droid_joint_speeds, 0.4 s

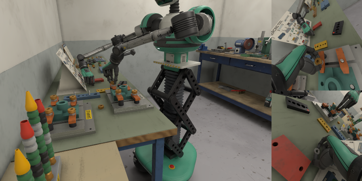R joints 60 50 -74 48 118 -80 -109, 482 -364 -5, 0 0 -100, -12 99 0, 11, tips 18 29 106, 18 64 107, 6 45 62, -10 43 56, -22 42 51. L joints 92 29 -108 94 106 -38 -28, 447 -33 104, 0 1 -100, -13 99 1, 22, tips 16 -29 124, 24 -66 125, 6 -66 125, -10 -43 56, -22 -41 51. Torso joints 347. Base. Camera 846 840 381, -51 -79 -33, -84 54 -1

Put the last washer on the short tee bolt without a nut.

[0.01, 0.02, 0.00, 0.03, 0.00, 0.00, 0.02, 1.00, 0.000, 0.000, 0.000, 0.000, 0.000, 0.000, 0.000, 0.000, 0.000, 0.000, 0.000, 0.000, 0.000, 0.000, 0.000, -0.39, -0.50, 0.58, -0.99, 0.52, -1.42, -2.15, 0.92, 0.000, 0.000, 0.000, 0.000, 0.000, 0.000, 0.000, 0.000, 0.000, 0.000, 0.000, 0.000, 0.000, 0.000, 0.000, -0.005, 0.000, 0.000, 0.000]
